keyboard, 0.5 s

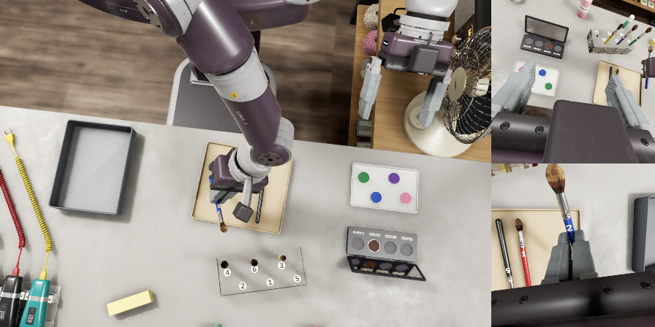R -55 805 114, -43 87 -26, -90 -44 2, 8. L 246 638 225, -14 61 -78, -99 -11 9, 94. Camera 913, 0 98 22, 100 0 0

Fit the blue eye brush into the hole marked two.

R> d15 r17 s42 k26 q11 j1 x8
